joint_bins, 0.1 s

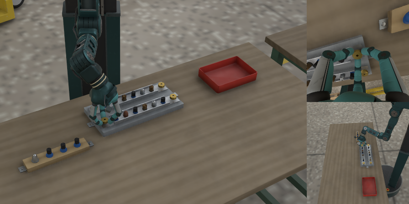R joints 4 2 100 38 -89 110, 410 45 45, -1 0 -100, -34 -94 0, 23, tips 0 -20 151, 16 9 152, -18 10 152. Torso joints 813. Base. Camera 1784 60 1229, -77 9 -63, 8 100 4

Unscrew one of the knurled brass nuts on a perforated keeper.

121 122 135 106 151 172 42 128 128 128 128 128 128 128 128 128 128 128 128 128
